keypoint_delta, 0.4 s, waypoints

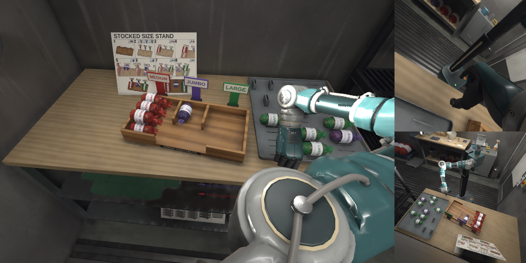R 293 558 354, 1 100 0, -8 0 -100, 40, tips 15 9 125, 15 85 125, 6 43 74, -10 40 66, -21 39 59. Base. Head -55 48. Camera 1472, 0 75 67, 100 0 0

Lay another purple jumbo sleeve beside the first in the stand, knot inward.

R500500500500500505499500496t500500500i500500500m500500500r500500500l500500499 B488475500 E500500
